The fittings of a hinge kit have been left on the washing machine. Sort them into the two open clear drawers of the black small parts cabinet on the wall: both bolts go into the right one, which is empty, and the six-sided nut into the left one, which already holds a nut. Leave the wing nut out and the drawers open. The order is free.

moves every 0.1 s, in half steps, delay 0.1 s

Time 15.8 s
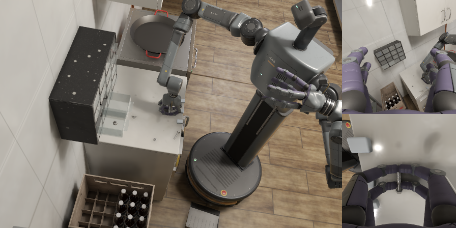C556 R547902523499600495400499505000t522492656i522508656m478513654r478486654e563763601 L617705428413507549548534581151t522588676i522412676m478412676r478588676e721795382

Ri500493496r500506499
Rt500503498m500495499
R501508502
R501500502
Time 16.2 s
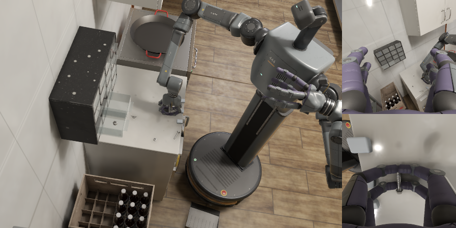C556 R547902523499600495400499505000t522491655i522506655m478512654r478487653e563763601 L617705428413507549548534581151t522588676i522412676m478412676r478588676e721795382

R499488503
R499480503
R500474500
R502462499
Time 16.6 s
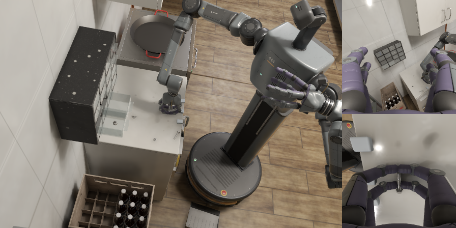C556 R547898524499600495400500505000t522491655i522506655m478512655r478487655e564761604 L617705428413507549549534581151t522588676i522412676m478412676r478588676e721795382

R502452499
R500468500
hold
Rt500501499i500497498m500497499r500502499
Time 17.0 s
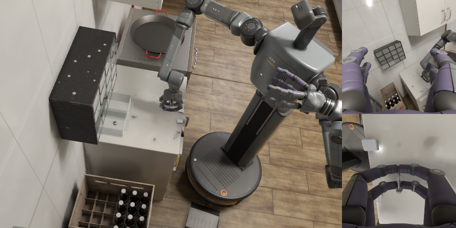C556 R547892524499600495400499505000t522491655i522506655m478512655r478487655e566758607 L617705428413507549548534581151t522588676i522412676m478412676r478588676e721795382

Rt500500499i500499499m500499500r500501500
hold
Rr500501499
hold
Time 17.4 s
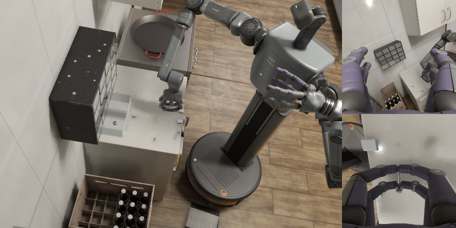C556 R547892524499600495400500505000t522490655i522507655m478513656r478487656e566758607 L617705428413507549549534581151t522588676i522412676m478412676r478588676e721795382

Rt500501500
hold
R499496498500502500500
R490466481494514502500
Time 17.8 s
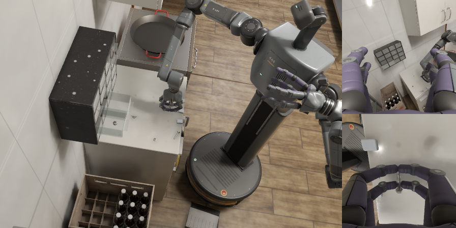C556 R547892524499600495400500505000t522490655i522507655m478512656r478487655e566758606 L617705428413507549549534581151t522588676i522412676m478412676r478588676e721795382

R477432462488526507500
R472416455486532508500
R472414455485534506500i500498499
R471414453483534507500
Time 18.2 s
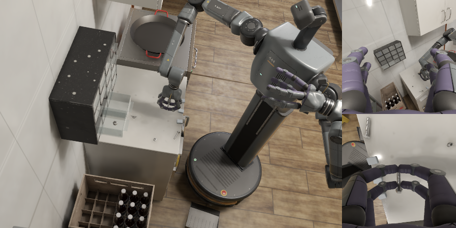C556 R542877515493599487403496525000t522490655i522507655m478512656r478487655e569755610 L617705428413507549549534581151t522588676i522412676m478412676r478588676e721795382

R471418453484532509500
R471418453486532508500
R471416453486534508500
R473414451486534508500
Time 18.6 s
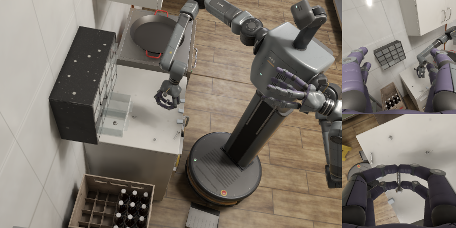C556 R535858505482596479413495549000t522490655i522507655m478512656r478487655e571752612 L617705428413507549549534581151t522588676i522412676m478412676r478588676e721795382

R473412451486532508500
R470412450487532510500
R470412450487532510500
R469410448488532512500
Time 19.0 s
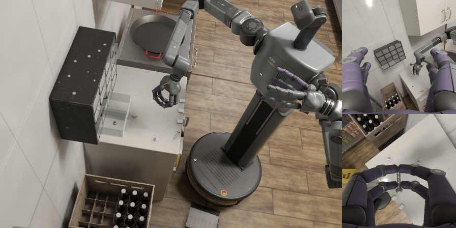C556 R527836492468591475431496572000t522490655i522507655m478512656r478487655e569751610 L617705428413507549548534581151t522588676i522412676m478412676r478588676e721795382

R471410447489532511500
R471412447491530510500
R471410447492530512500e457496451
R471410447493528514500e454488443
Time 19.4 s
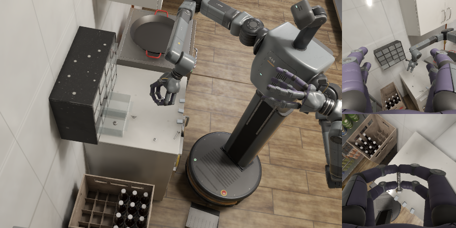C556 R521818482457587477448497585000t522490655i522507655m478512656r478487655e563751604 L617705428413507549548534581151t522588676i522412676m478412676r478588676e721795382

R469410448493528514500e456490438
R469412448495528513500
R471412447497526512500
R470410445497526512500
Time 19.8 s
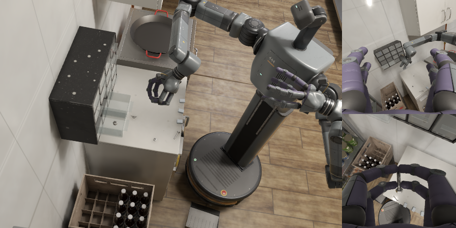C556 R512795470443580484470497595000t522490655i522507655m478512656r478487655e551749586 L617705428413507549548534581151t522588676i522412676m478412676r478588676e721795382

R470410445497526512500
R468410446496526515500
R466412447496526515500
R456422449497526512500
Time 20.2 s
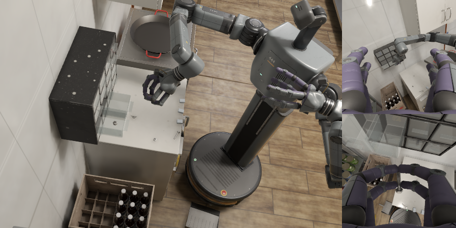C556 R506778459434575493488498599000t522490655i522507655m478512656r478487655e546745571 L617705428413507549548534581151t522588676i522412676m478412676r478588676e721795382

R439432450498524510500
R420452456498520505500
R406474462499516503500e499480435
R397494472500512500500
